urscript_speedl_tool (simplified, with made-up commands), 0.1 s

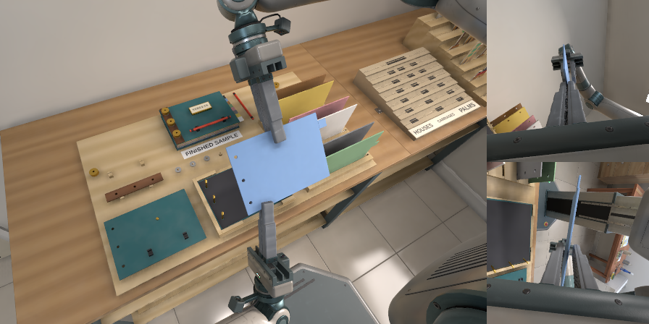R 90 420 331, 34 71 -62, 33 -71 -62, 18. L 78 515 218, -9 -68 73, 33 -71 -62, 2. Base. Camera 695, 5 84 53, 100 -6 0

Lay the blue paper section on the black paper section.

right: speedl(in_tool([-0.005, 0.001, -0.041, 0.00, 0.00, 0.00]), a=5)
right: rq_move(219)
left: speedl(in_tool([-0.016, -0.001, -0.039, 0.00, 0.00, 0.00]), a=5)
left: rq_move(255)
set_base([0.000, 0.000, 0.00])
